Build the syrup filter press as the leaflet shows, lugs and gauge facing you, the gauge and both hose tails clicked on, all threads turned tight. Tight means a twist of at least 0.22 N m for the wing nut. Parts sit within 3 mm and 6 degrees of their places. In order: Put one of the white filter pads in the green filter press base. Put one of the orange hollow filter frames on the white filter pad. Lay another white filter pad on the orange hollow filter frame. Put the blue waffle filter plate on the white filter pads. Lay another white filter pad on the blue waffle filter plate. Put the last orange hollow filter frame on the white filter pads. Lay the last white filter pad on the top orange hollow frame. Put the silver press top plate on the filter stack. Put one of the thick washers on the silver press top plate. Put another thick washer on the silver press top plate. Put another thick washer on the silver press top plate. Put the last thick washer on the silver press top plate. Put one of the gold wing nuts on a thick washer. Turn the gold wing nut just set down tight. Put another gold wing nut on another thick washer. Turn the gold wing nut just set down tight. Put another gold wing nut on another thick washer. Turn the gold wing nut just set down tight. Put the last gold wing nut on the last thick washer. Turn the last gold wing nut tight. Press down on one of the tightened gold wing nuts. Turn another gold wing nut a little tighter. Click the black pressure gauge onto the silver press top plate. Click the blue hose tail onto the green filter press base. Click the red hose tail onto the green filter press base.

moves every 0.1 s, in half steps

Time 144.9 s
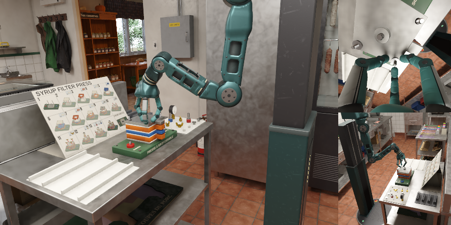C516 R471577501493600498581505441031t500476652i521512652m480512652e548550484

R500496500m498501500
R501486502500502500500i504502501
R508470509498506501500i500500501
R527456525496514501500i498499500
R548452545493524497500i497498500
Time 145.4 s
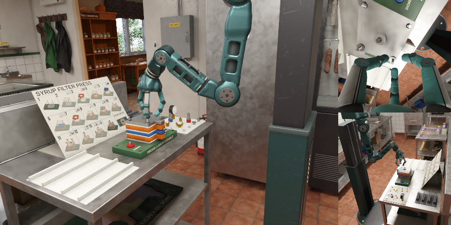C516 R475570505493600497576504436035t500476652i524514652m479512652e547549484

R568466567492534496500
R579490586492540496500
R582516597495542493500
R581536600500542493500
R578548602503542493500
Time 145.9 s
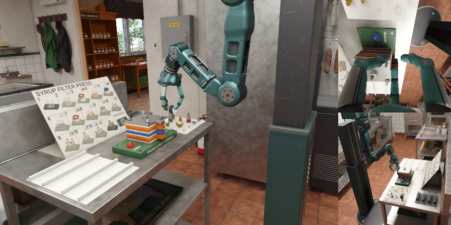C516 R496572528495600494548497413033t500476652i522513652m479512652e552550485

R575554601503540493500
R572558601504540492500
R571560602505538494500
R569562603507536495500
R565564604507534495500
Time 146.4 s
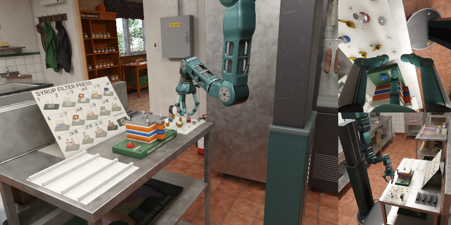C516 R514587554498600498516498401033t500476652i522513652m479512652e553550485

R557562599505530494500
R545554590504524495500
R532540568503518498500
R521526544503512498500
R509512520
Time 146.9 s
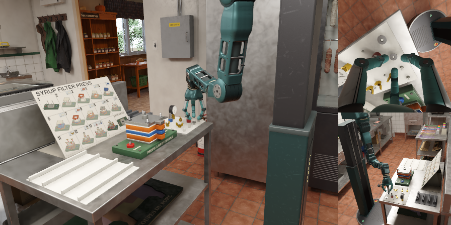C516 R524597572500600499498499400033t500476652i522513652m479512652e550549495

R502504506
hold
hold
hold
R498506501
